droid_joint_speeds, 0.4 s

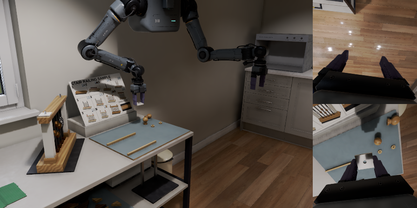R joints -29 40 -75 117 46 -64 39, -15 -141 188, 0 0 -100, 7 100 0, 47. L joints 22 4 8 80 2 -102 -11, 550 331 326, 0 0 -100, 0 100 0, 94. Torso joints 749. Camera 1301 -1176 698, -71 64 -30, 67 74 0

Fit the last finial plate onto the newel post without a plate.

[-0.37, 0.76, 0.16, 0.47, -0.18, 0.29, 0.58, 0.61, 0.00, 0.00, 0.00, 0.00, 0.00, 0.00, 0.00, 0.00, 0.000]
